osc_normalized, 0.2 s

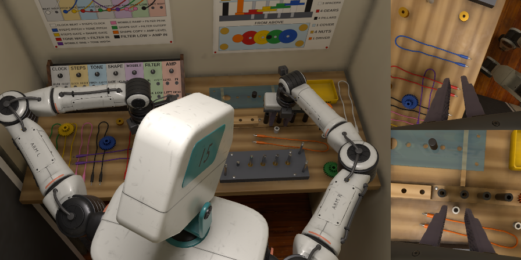R 632 -127 60, 19 6 -98, 26 -97 0, 36. L 359 220 148, 0 0 -100, -70 -71 0, 23. Base. Camera -210 -135 1178, 54 20 -82, 30 -95 -3

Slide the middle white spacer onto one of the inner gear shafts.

[0.004, -0.003, -0.003, 0.000, 0.000, 0.000, 0.43, 0.000, 0.000, 0.000, 0.000, 0.000, 0.000, 0.65, 0.000, 0.000, 0.000]
